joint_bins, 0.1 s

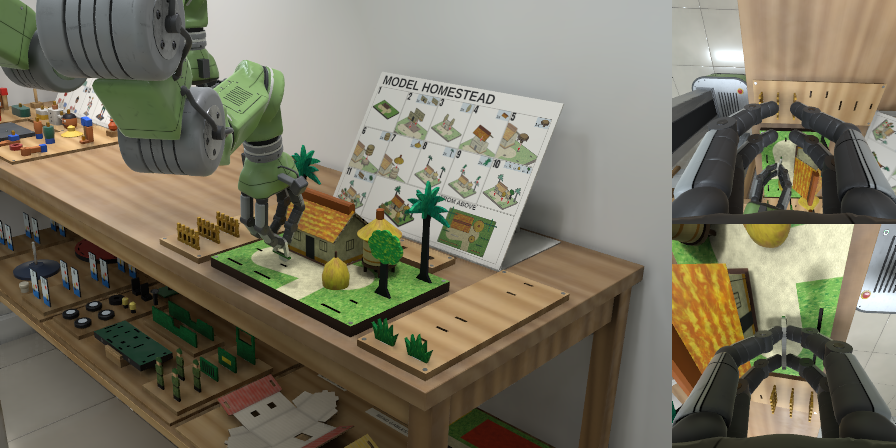R joints -36 -8 38 63 27 -96 -116, 459 62 63, 21 11 -97, -98 0 -21, 0, tips 19 -6 146, 18 8 146, -18 7 146, -18 -8 145. L joints 15 -13 58 67 122 145 -73, 471 302 187, 0 0 -100, 100 0 0, 12, tips 18 14 147, 18 -14 147, -18 -14 147, -18 14 147. Torso joints 844. Base. Camera -289 -874 535, 64 68 -35, 73 -69 0

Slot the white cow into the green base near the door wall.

129 130 127 126 130 127 126 0 128 128 128 128 128 128 128 128 128 128 128 128 128 128 128 128 128 128 128 24 128 128 128 128 128 128 128 128 128 128 128 128 128 128 128 128
